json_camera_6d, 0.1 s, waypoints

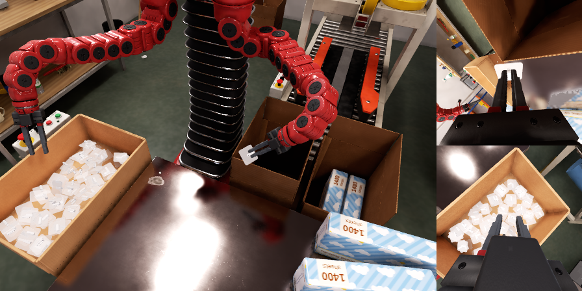R -601 17 927, 1 93 36, -96 11 -26, 30. L 125 26 998, -66 36 66, 47 88 -1, 7. Camera 1731, 0 -67 -75
{"right": {"position": [-0.601, 0.017, 0.927], "rotation": [0.281, 0.346, -0.895, -0.959, 0.115, -0.257], "gripper": 0.030}, "left": {"position": [0.125, 0.026, 0.998], "rotation": [0.586, -0.307, 0.750, 0.473, 0.881, -0.009], "gripper": 0.007}}

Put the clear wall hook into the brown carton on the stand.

{"right": {"position": [-0.602, 0.017, 0.927], "rotation": [0.281, 0.343, -0.897, -0.960, 0.123, -0.253], "gripper": 0.030}, "left": {"position": [0.179, 0.012, 1.039], "rotation": [0.581, -0.344, 0.738, 0.487, 0.873, 0.024], "gripper": 0.006}}
